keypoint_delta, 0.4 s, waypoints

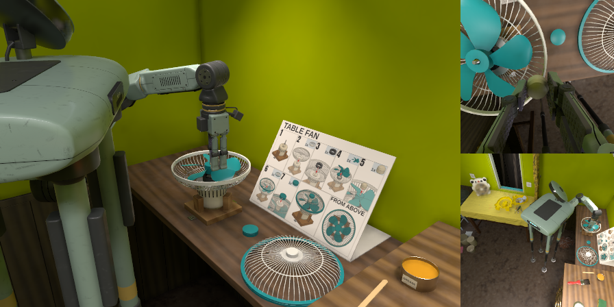R -48 439 1010, 0 100 -1, 44 -1 -90, 29. Base. Camera 664, -1 38 92, 100 2 0

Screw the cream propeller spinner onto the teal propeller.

R482499592509501472489501527
